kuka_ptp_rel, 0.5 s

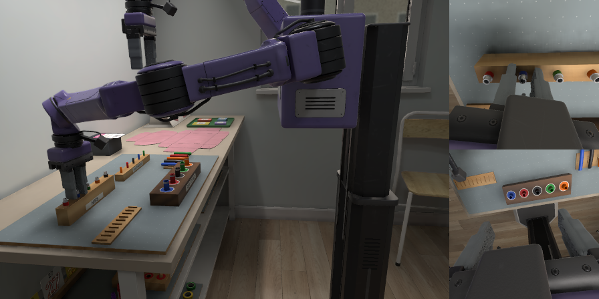R joints 147 -10 42 70 14 -95 73, 486 51 1177, 0 0 -100, 0 -100 0, 94. L joints 78 25 91 55 -68 -97 47, 639 198 870, 0 0 -100, -22 -98 0, 25. Torso joints 777. Base. Camera 158 915 1183, 13 -96 -26, -99 -13 -3

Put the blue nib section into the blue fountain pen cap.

R: PTP_REL {A1 -0.43, A2 1.06, A3 -0.63, A4 0.81, A5 -1.02, A6 0.81, A7 -1.60}
R: GRIP(54.0)
L: PTP_REL {A1 0.69, A2 0.54, A3 0.75, A4 1.03, A5 0.59, A6 -1.68, A7 1.09}
L: GRIP(0.0)
